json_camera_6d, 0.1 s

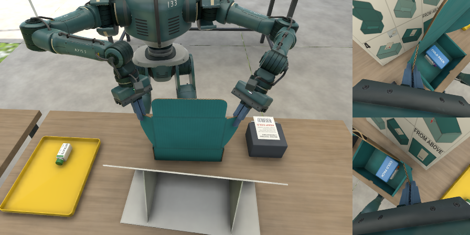R -112 -6 743, 21 81 55, -71 51 -48, 2. L 188 14 733, -44 83 36, -59 -56 58, 2. Base. Camera 731, -3 -69 -72
{"right": {"position": [-0.112, -0.006, 0.743], "rotation": [0.672, 0.291, -0.681, -0.710, 0.515, -0.480], "gripper": 0.002}, "left": {"position": [0.188, 0.014, 0.733], "rotation": [-0.681, -0.041, -0.731, -0.588, -0.563, 0.580], "gripper": 0.002}, "base": [0.000, 0.000, 0.000]}

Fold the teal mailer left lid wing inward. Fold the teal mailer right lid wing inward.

{"right": {"position": [-0.104, -0.010, 0.749], "rotation": [0.499, 0.388, -0.775, -0.850, 0.393, -0.351], "gripper": 0.000}, "left": {"position": [0.180, 0.009, 0.741], "rotation": [-0.563, 0.046, -0.825, -0.749, -0.450, 0.486], "gripper": 0.000}, "base": [0.000, 0.000, 0.000]}
